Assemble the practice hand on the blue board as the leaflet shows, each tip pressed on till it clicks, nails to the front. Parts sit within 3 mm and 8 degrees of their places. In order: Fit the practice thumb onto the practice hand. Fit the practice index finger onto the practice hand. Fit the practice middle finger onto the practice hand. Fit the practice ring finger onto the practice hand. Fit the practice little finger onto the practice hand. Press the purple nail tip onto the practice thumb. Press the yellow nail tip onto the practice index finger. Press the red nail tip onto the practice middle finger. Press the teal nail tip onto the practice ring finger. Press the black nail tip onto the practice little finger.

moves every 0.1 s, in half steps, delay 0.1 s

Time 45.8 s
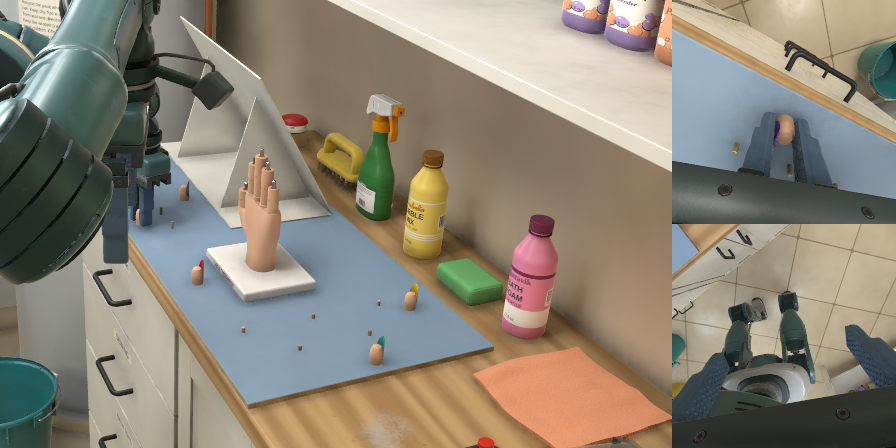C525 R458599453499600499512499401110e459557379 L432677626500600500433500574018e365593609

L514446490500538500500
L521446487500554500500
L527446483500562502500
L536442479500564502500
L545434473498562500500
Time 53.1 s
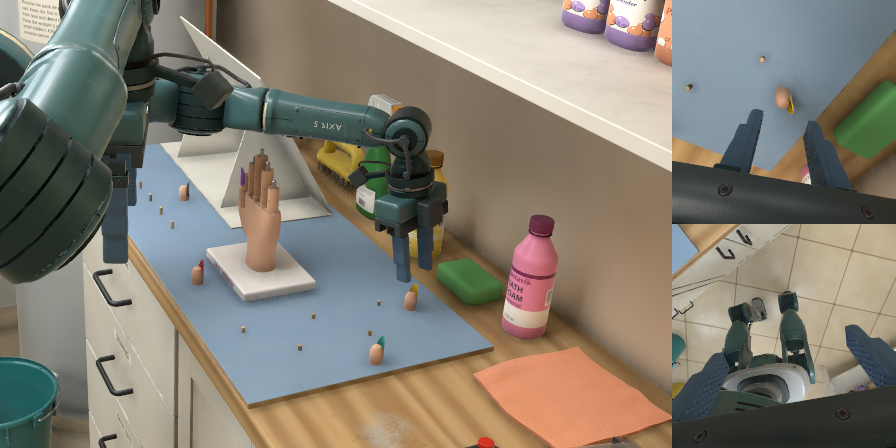C525 R458599453499600499512500401110e459557379 L543666569515599495568493573040e460610582

L498550500
L500544500
L500530500500500500460
L500514500
hold
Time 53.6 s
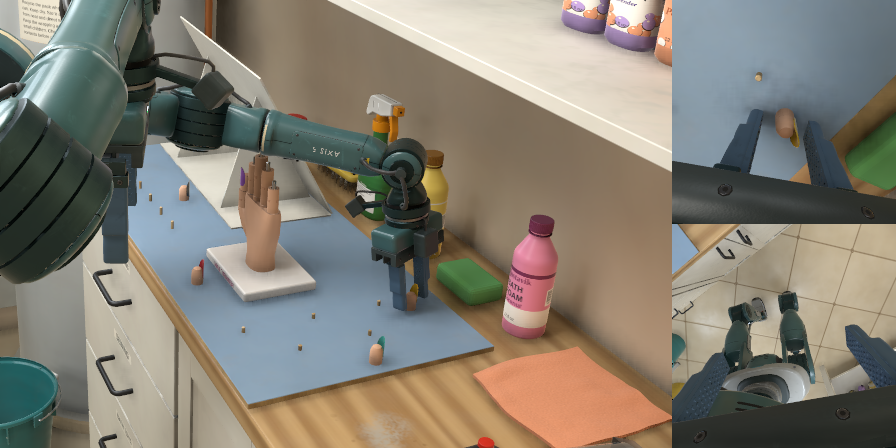C525 R458599453499600499512500401110e459557379 L543677569515599495568493573039e460615580

L500500500
hold
hold
L500498500
L496478501500498500500
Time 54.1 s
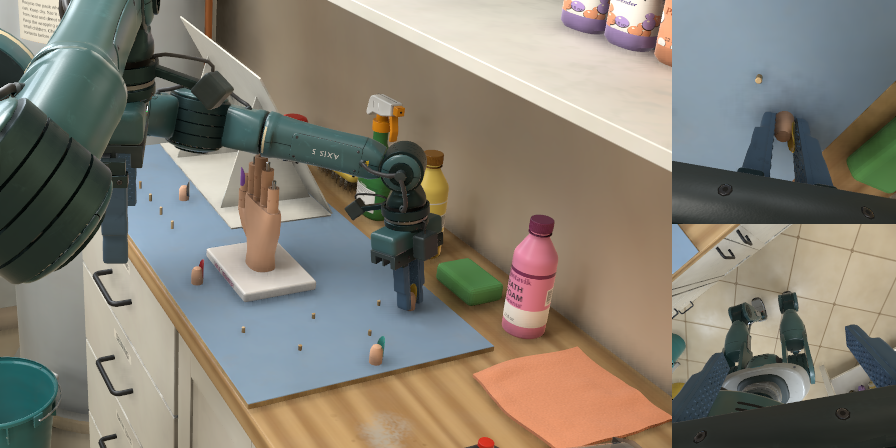C525 R458599453499600499512500401110e459557379 L543677569515599495568493573018e460615580

L488454503500490500500
L463438509499468502500
L440434514497448503500
L426434518497440503500
L424434518497438505500
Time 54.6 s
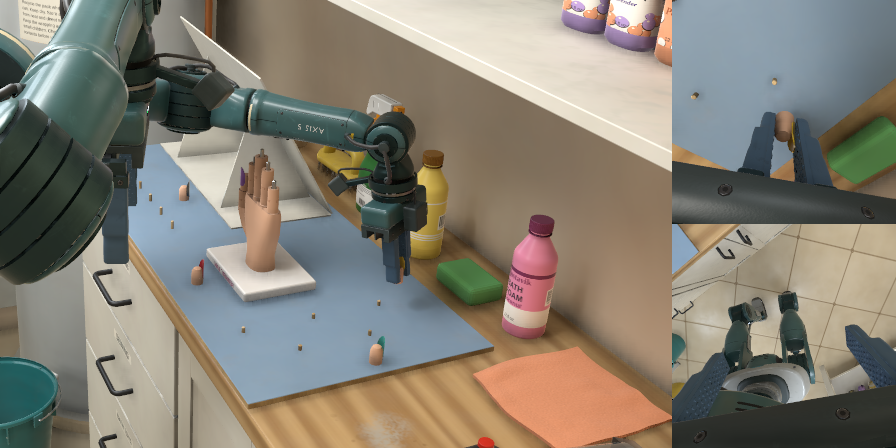C525 R458599453499600499512500401110e459557379 L535665570515599498550494586018e454610590

L426436518497436505500
L429438519499434502500
L431438523499436502500
L434438524497436503500
L437438528496434501500
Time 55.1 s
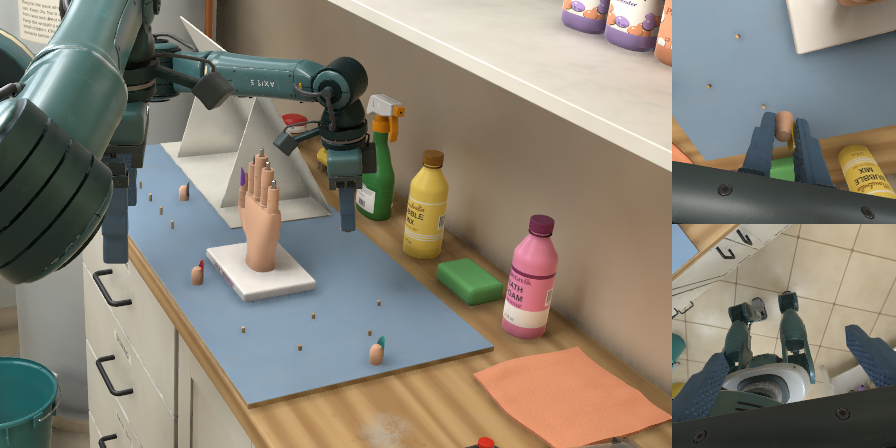C525 R458599453499600499512500401110e459557379 L515648576513599505493496600018e440604603

L441438529498434500500
L446442532499436502500
L448442533498436500500
L450448533498436500500
L454452532498436500500
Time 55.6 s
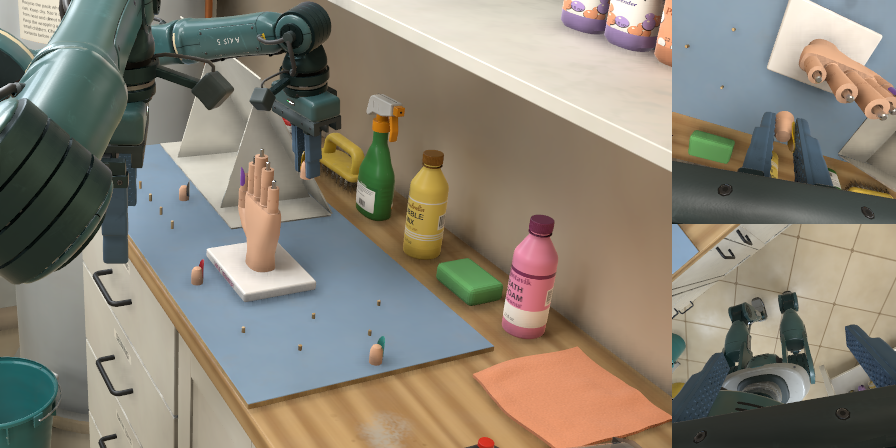C525 R458599453499600499512500401110e459557379 L499631584509599509437498578018e429599609

L459462528498436500500e478484509
Re500496498 L465470525500436500500e477478508
L468478522500436500500e477480508
L472486519500436500500e481488507
L475494516500436500500
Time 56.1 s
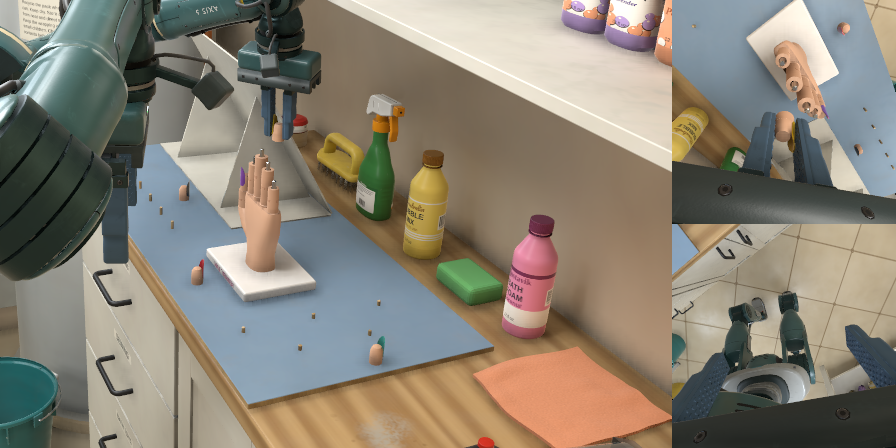C525 R458599453499600499512500401110e459556379 L488622591503599511404500527018e422594612

L479500513500436500500
L480506513502438501500
L482508512504440501500
L486512510504452501500
L489512507502466500500
